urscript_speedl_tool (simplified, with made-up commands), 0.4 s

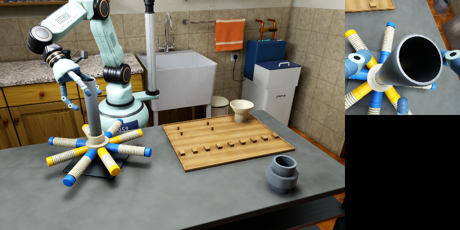R -303 322 812, 62 73 -30, -46 1 -89, 93, tips 0 -55 147, 46 27 146, -47 28 147. Base. Camera 594, -1 44 90, 100 2 0

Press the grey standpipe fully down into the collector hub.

speedl(in_tool([-0.008, -0.020, 0.043, -0.03, -1.47, 0.01]), a=5)
rq_move(89)
set_thumb([0.000, 0.000, 0.000])
set_index([0.000, 0.000, 0.000])
set_middle([0.000, 0.000, 0.000])
set_base([0.000, 0.000, 0.000])
